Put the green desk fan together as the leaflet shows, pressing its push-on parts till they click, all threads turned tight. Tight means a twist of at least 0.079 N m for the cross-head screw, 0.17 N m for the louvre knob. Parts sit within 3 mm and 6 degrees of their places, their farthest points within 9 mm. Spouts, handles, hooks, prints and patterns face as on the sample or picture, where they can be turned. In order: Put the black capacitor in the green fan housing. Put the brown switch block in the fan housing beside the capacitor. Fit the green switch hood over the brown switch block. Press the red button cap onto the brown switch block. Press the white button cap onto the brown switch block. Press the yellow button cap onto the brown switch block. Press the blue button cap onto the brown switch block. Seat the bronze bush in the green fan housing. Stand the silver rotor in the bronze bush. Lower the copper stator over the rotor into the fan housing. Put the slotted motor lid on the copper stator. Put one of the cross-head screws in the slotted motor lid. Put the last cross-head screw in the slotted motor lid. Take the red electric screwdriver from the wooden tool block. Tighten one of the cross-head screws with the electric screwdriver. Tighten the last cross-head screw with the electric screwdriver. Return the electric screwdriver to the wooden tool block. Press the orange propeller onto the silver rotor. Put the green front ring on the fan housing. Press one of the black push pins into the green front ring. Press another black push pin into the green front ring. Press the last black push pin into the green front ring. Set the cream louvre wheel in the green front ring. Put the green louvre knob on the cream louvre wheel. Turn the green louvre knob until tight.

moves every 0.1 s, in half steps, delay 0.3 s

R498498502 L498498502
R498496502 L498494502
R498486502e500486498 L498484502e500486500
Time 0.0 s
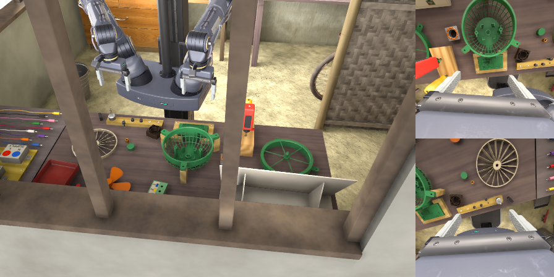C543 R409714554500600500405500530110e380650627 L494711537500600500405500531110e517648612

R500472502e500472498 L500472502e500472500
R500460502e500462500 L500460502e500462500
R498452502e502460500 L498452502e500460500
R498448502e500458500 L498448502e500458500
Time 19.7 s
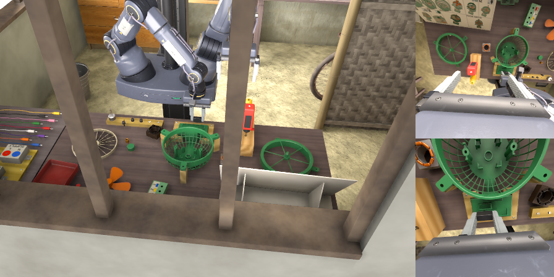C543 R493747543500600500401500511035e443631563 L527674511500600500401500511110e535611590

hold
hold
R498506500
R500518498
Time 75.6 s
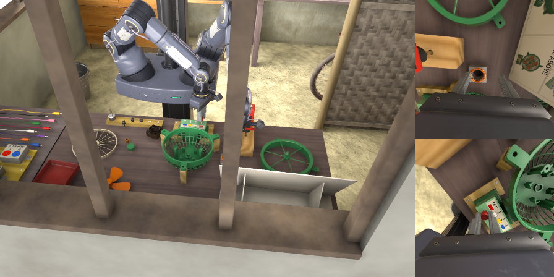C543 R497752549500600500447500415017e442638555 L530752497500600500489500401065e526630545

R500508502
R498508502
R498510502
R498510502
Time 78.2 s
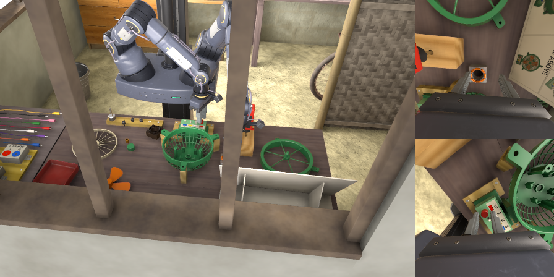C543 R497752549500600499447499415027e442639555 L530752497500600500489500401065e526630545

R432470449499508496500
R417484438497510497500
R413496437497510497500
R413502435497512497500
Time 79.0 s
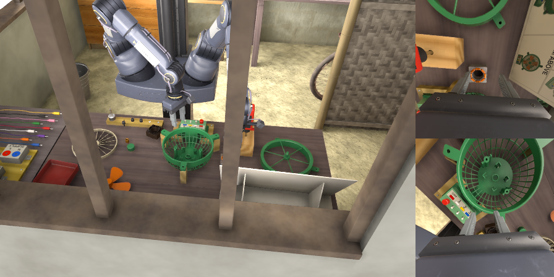C543 R472741529505600497437500422041e417630554 L530752497500600500489500401065e526630544

R413508435495512497500
R412510433497512497500
R414510434497510497500
R413508435495510497500e441524490
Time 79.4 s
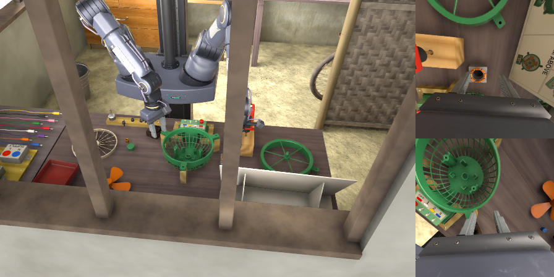C543 R453743514507599493431500428041e404631552 L530751497500600500489500401065e526630545

R410508433495512497500
R413508435495512497500
R412508433495510497500
R414508434495510497500
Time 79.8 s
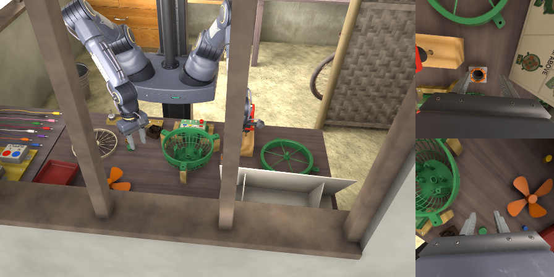C543 R434745499509599490425500433041e391635550 L530751497500600500489500401065e526630545

R414508434493512497500
R413508435493512497500
R410508433495512497500
R412510433495510497500
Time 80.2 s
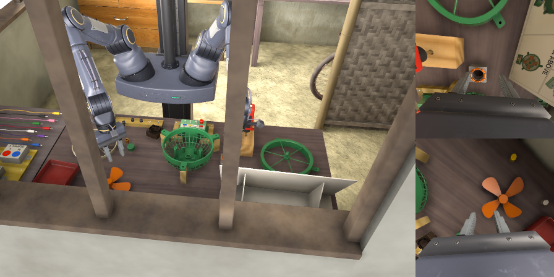C543 R415748484511598486420500440041e380641548 L530751497500600500489500401065e526630545

R414510432493510497500
R414512434493512497500
R414516434495512497500
R427520444496510499500
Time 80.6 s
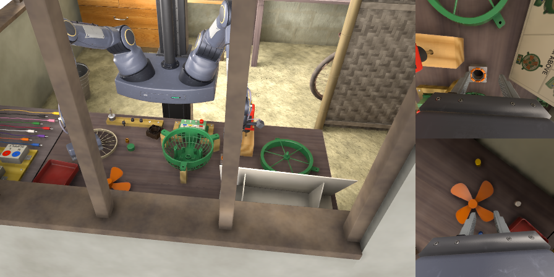C543 R396750469512598482416500446041e372651546 L530751497500600500489500401065e526630545

R447524460496506499500
R469524478496504501500
R486524491
R498518498
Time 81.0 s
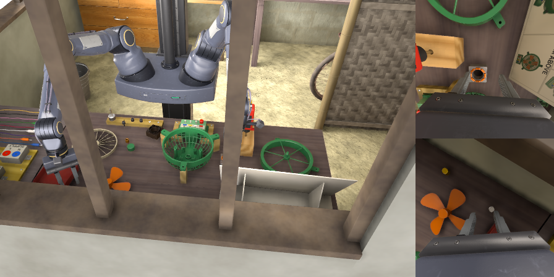C543 R379754456512597478412501453041e368664541 L530751497500600500489500401065e526630545

hold
hold
hold
hold
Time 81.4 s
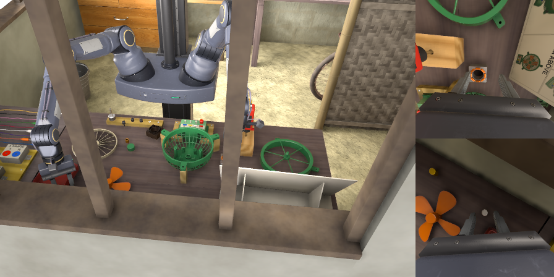C543 R376759454512597477411500454041e368670539 L530751497500600500489500401065e526630545

hold
hold
R503498503
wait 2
R500500502
R500510502
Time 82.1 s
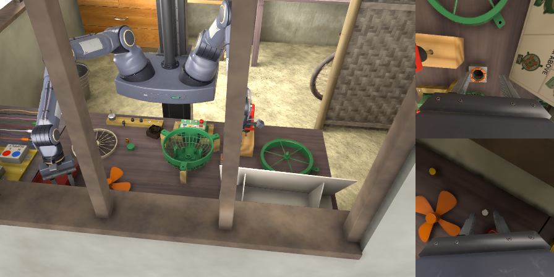C543 R376759454512597477411500454041e368670539 L530751497500600500489500401065e526630545

R500522502
R500534502
R500542502
R500538502
R500528502
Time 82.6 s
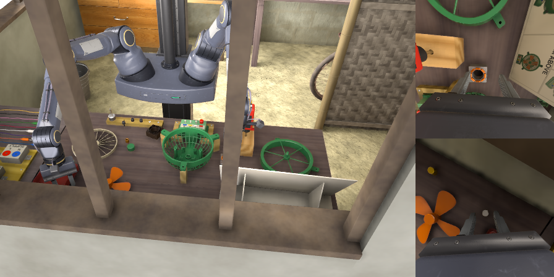C543 R376761454512597477411500454041e368671539 L530751497500600500489500401065e526630545

R501514504
hold
hold
R500498502500500500467
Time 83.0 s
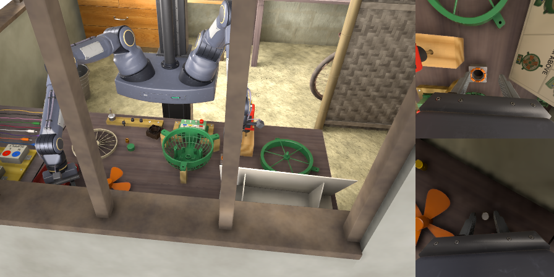C543 R376770454512597477411500454041e369677538 L530751497500600500489500401065e526630545

hold
hold
hold
hold
hold
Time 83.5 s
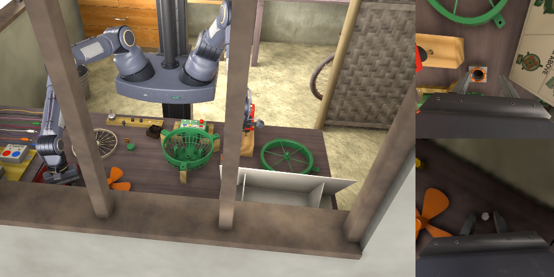C543 R376770454512597477411500454038e369677538 L530751497500600500489500401065e526630545

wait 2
R500490502
R500482502
R500472502
R500462502
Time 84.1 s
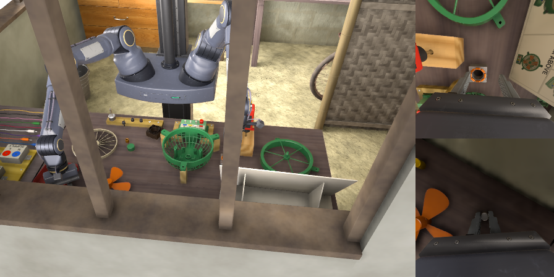C543 R376770454512597477411500454017e369677538 L530751497500600500489500401065e526630545

R506444507
R514432517500498500500e490452519
R533430538500494500500e489434527
R549438559502490498500
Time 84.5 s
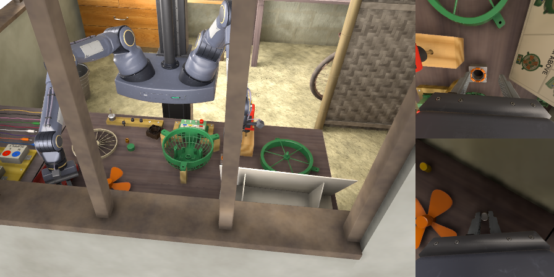C543 R376765454512597477411500454017e368673538 L530751497500600500489500401065e526630545

R565450574502488498500
R572468581500488500500
R577482584500488500500
R575490584502486500500
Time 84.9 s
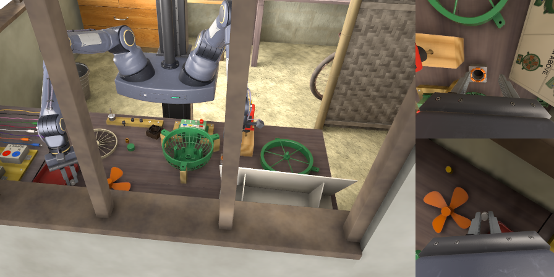C543 R383751461513596477413500451017e367659544 L530751497500600500489500401065e526630545

R575496584502486500500
R575498584500488500500
R575498584500488500500
R575496584500486500500
